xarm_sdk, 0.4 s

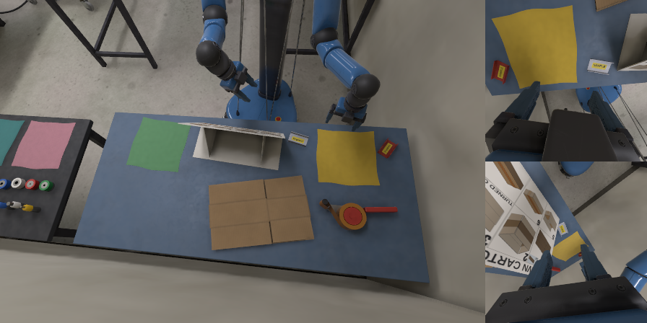R 498 104 320, -18 51 -84, -96 8 26, 53. L 447 470 223, 0 0 -100, 0 -100 0, 94. Base. Camera 1003 332 1067, -30 -18 -94, -38 92 -6
right.set_servo_cartesian([498.0, 104.2, 319.9, 163.0, 28.3, -102.9])
right.set_gripper_position(480)
left.set_servo_cartesian([446.9, 470.0, 223.4, 180.0, 0.0, 0.0])
left.set_gripper_position(850)
base.move(0.0, 0.0, 0.0)

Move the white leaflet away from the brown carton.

right.set_servo_cartesian([498.3, 103.9, 319.8, 163.0, 28.3, -103.0])
left.set_servo_cartesian([447.2, 469.8, 223.4, 180.0, 0.0, 0.0])
base.move(23.6, -28.2, 2.3)
